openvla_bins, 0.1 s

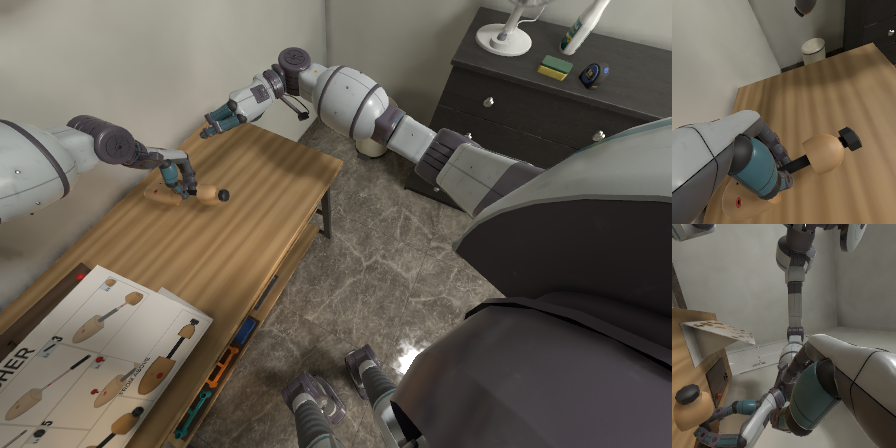R -296 -229 631, -87 39 30, -9 47 -88, 29, tips 21 24 153, 22 92 155, 9 55 93. L -443 -101 767, 3 69 72, -9 72 -69, 10, tips 20 -43 153, 29 -71 155, 6 -74 155. Base. Camera 749, 0 -46 -89

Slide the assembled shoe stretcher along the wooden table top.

128 128 128 128 128 128 62 128 128 128 128 128 128 128 128 128 128 128 128 128 128 128 0 128 128 128 128 128 128 128 128 128 127 128 123
